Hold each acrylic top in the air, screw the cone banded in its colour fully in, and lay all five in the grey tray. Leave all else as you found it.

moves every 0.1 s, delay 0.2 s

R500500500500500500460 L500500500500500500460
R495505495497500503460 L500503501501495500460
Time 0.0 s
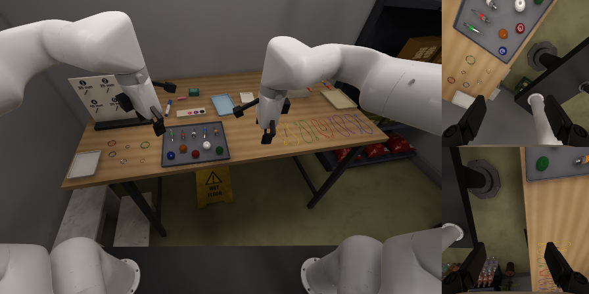C548 R535612366499600500495500600089e590549274 L446598360502600500571498430089e397551266

R488512488491499508460 L500508504501486500460
R480519481485499514470 L500515506502477500463
R474521479482500519500 L500520509503469500500
R470518480482501523500 L500522510504466501500
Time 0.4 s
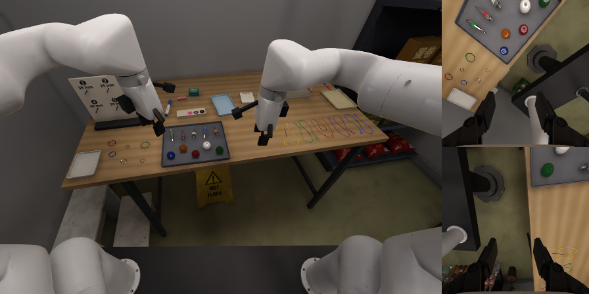C548 R532615363493600493495507600049e590549275 L446600361502600501579499438055e397551265

R466515484482503527500 L500522511503464501500
R465510492483505532500 L500523511503463500500
R467504501485508535500 L500523510503463500500
R475498513488512537500 L500522511504463500500
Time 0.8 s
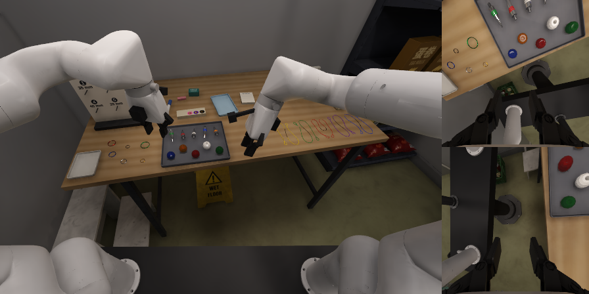C548 R520622356464588471491528596047e587549278 L446609364499600505598502479045e400551264

R484495524491516538500 L500523510503464501500
R492493537494520538500 L499523511503463500500
R496490545497523536500 L500523511503463500500
R500488551500525533500 L500523511502464500500
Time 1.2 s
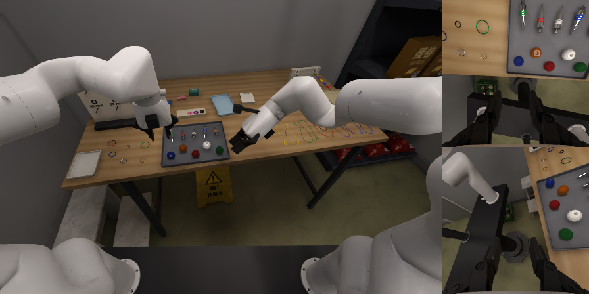C548 R511621362424557469490537592047e581550282 L446617368495600508596502529045e405550265

R503487554502526530500 L500522511502464501500
R509490552503525525500 L499522511502464501500
R514492547503524521500 L500522511502464501500
R516494534503518514500e490504509 L500521509502469501500
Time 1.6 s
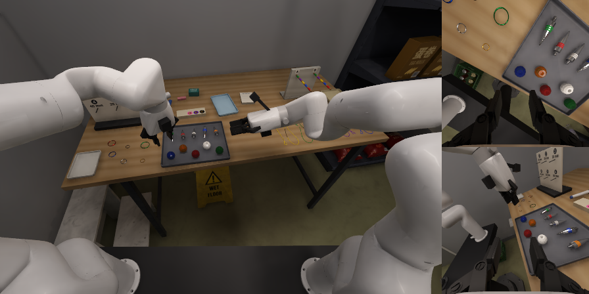C548 R511617381402520497504535593047e574551289 L446626373491599507571501571045e410549270

R510498518502510508500 L500519507501476501500
L500516504501485501500
L500512503501493500500
L500507501
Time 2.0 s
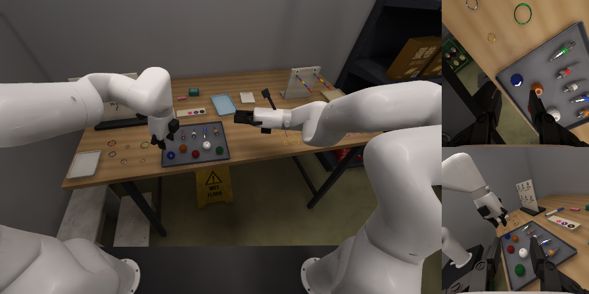C548 R515615392401504516517534593047e570553293 L446634376487599505539501592045e415549275

L499504500
L499501500500500500500
L500500500
hold
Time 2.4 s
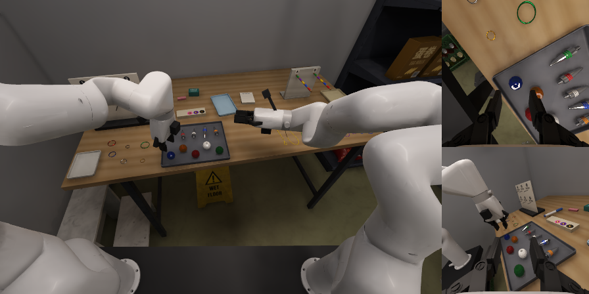C548 R515615392402503517517534592047e570553293 L446637376487599505536500593045e416549277

L501502500500501500500
L501510500500507500500
L500521499500514500500
L500529499500518500500
L500531500500517500500
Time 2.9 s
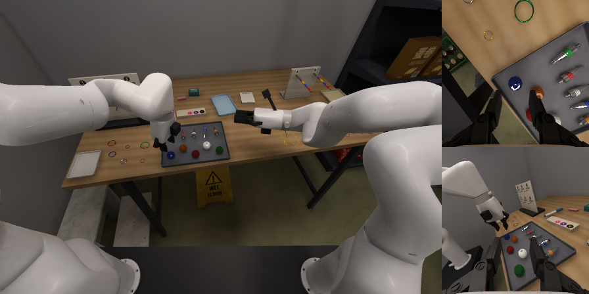C548 R515615392402503517517534592047e570553293 L446639377487599506541500591045e416549277

L500529500500511500500
L499525500500506500500
L500517500
L501510500
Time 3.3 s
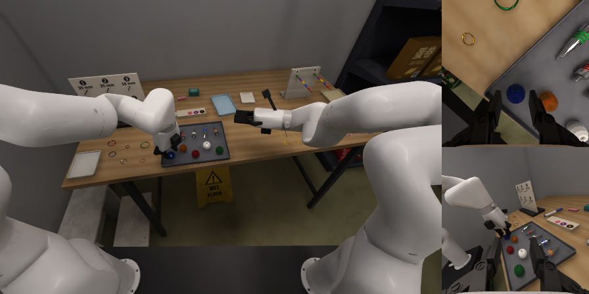C548 R515615392402503517517534592047e570553293 L446650376488599507557501582045e418549279

hold
hold
hold
hold
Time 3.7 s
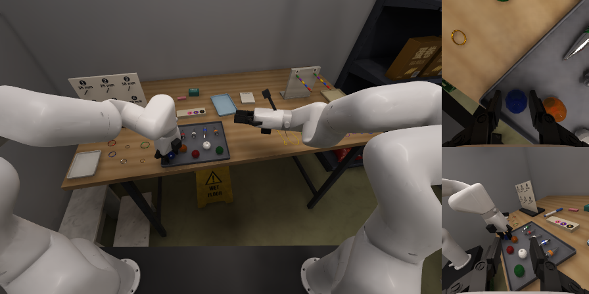C548 R515615392402503517517534592047e570553293 L446654376488599508558500581045e419550281

L500500500500500500460
L500500500500500500460
L500500500500500500460
L500500500500500500466
hold
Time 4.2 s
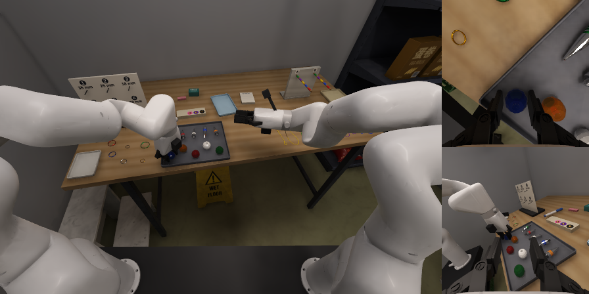C548 R515615392402503517517534592047e570553293 L446654376489599508558500581034e419550281

L500491501
L500478501
L504464503501501496500
L510460503502503491500
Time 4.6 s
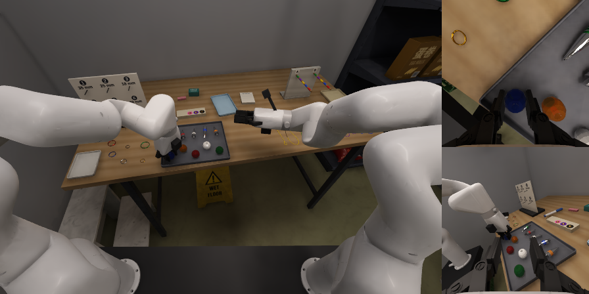C548 R515615392402503517517534592047e570553293 L446654376488599508558501581033e419549281

L520464509500508483500
L530470517497514475500
R497500500 L539477524495518468500
R493500500 L543480525496518463500
